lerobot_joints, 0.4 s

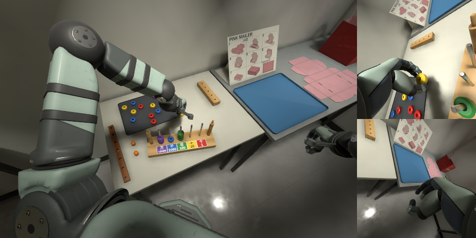R joints 154 51 22 124 46 11 -24, 478 -310 237, 0 0 -100, 99 -14 0, 9, tips 15 24 91, 15 55 91, 5 37 62, -9 34 55. L joints 125 22 31 113 34 22 -9, 530 167 139, 1 0 -100, -100 -1 -1, 26, tips 12 -19 104, 21 -58 105, 5 -58 105, -8 -35 49. Torso joints 730. Base. Head 21 54. Camera 122 25 693, 54 21 -81, 35 -94 0
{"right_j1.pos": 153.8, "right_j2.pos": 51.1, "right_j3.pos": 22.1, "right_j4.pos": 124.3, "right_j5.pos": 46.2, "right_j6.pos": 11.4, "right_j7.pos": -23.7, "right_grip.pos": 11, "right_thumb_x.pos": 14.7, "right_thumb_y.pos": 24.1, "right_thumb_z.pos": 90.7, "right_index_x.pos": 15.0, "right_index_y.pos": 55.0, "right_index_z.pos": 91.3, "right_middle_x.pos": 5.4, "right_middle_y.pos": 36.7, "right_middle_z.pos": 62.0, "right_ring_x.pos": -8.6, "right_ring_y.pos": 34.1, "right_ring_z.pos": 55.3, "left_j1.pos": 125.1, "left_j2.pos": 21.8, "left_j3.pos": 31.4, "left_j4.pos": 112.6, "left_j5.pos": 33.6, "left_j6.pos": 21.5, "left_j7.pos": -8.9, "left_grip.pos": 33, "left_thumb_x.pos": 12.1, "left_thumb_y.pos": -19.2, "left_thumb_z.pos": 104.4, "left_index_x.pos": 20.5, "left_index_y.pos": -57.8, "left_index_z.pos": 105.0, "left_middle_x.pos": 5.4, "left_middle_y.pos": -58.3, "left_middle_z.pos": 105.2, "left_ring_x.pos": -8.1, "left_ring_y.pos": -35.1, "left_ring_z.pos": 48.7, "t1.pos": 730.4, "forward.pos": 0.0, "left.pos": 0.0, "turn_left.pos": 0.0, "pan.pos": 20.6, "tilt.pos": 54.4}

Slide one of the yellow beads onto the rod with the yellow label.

{"right_j1.pos": 153.7, "right_j2.pos": 51.1, "right_j3.pos": 22.2, "right_j4.pos": 124.2, "right_j5.pos": 46.2, "right_j6.pos": 11.4, "right_j7.pos": -23.6, "right_grip.pos": 11, "right_thumb_x.pos": 14.3, "right_thumb_y.pos": 23.9, "right_thumb_z.pos": 90.7, "right_index_x.pos": 15.0, "right_index_y.pos": 55.1, "right_index_z.pos": 91.3, "right_middle_x.pos": 5.4, "right_middle_y.pos": 37.0, "right_middle_z.pos": 61.2, "right_ring_x.pos": -8.6, "right_ring_y.pos": 34.1, "right_ring_z.pos": 55.4, "left_j1.pos": 130.0, "left_j2.pos": 12.3, "left_j3.pos": 39.2, "left_j4.pos": 121.0, "left_j5.pos": 43.7, "left_j6.pos": 20.8, "left_j7.pos": 9.1, "left_grip.pos": 14, "left_thumb_x.pos": 13.1, "left_thumb_y.pos": -28.3, "left_thumb_z.pos": 103.4, "left_index_x.pos": 19.9, "left_index_y.pos": -53.3, "left_index_z.pos": 104.0, "left_middle_x.pos": 5.3, "left_middle_y.pos": -54.3, "left_middle_z.pos": 104.1, "left_ring_x.pos": -9.1, "left_ring_y.pos": -36.0, "left_ring_z.pos": 47.8, "t1.pos": 730.2, "forward.pos": 0.0, "left.pos": 0.2, "turn_left.pos": 0.0, "pan.pos": 20.4, "tilt.pos": 54.3}
